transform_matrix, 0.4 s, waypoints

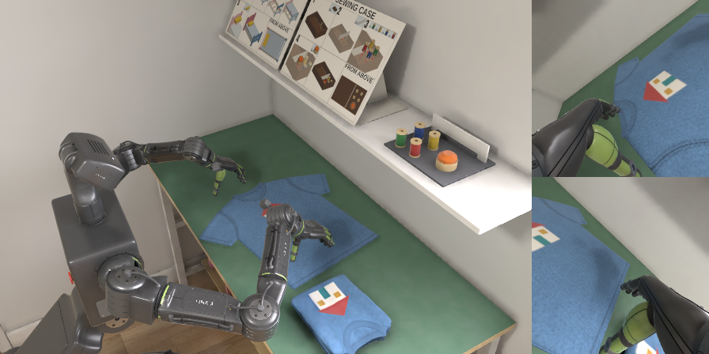R 577 -136 98, 1 1 -100, 98 19 1, 96, tips 15 -12 123, 21 106 124, 4 106 125, -13 107 122, -28 104 102. L 494 278 92, 0 0 -100, -98 -18 0, 96, tips 15 12 123, 21 -106 124, 4 -106 125, -13 -107 122, -28 -104 102. Base. Camera 2 -1179 1239, 32 74 -59, 90 -44 -6
right matrix: -0.190 0.982 0.009 0.577 0.982 0.190 0.006 -0.136 0.004 0.010 -1.000 0.098; gripper: 0.096; thumb: 0.015 -0.012 0.123; index: 0.021 0.106 0.124; middle: 0.004 0.106 0.125; ring: -0.013 0.107 0.122; little: -0.028 0.104 0.102
left matrix: 0.180 -0.984 0.002 0.494 -0.984 -0.180 0.000 0.278 0.000 -0.002 -1.000 0.092; gripper: 0.096; thumb: 0.015 0.012 0.123; index: 0.021 -0.106 0.124; middle: 0.004 -0.106 0.125; ring: -0.013 -0.107 0.122; little: -0.028 -0.104 0.102
base: 0.000 0.000 0.000

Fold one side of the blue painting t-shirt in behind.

right matrix: -0.190 0.982 0.008 0.577 0.982 0.190 0.006 -0.136 0.004 0.009 -1.000 0.087; gripper: 0.072; thumb: 0.015 0.005 0.124; index: 0.021 0.088 0.126; middle: 0.004 0.089 0.125; ring: -0.012 0.090 0.122; little: -0.027 0.091 0.108
left matrix: 0.180 -0.984 0.002 0.494 -0.984 -0.180 0.000 0.278 0.000 -0.002 -1.000 0.081; gripper: 0.072; thumb: 0.015 -0.005 0.124; index: 0.021 -0.088 0.126; middle: 0.004 -0.090 0.125; ring: -0.013 -0.090 0.122; little: -0.027 -0.091 0.108
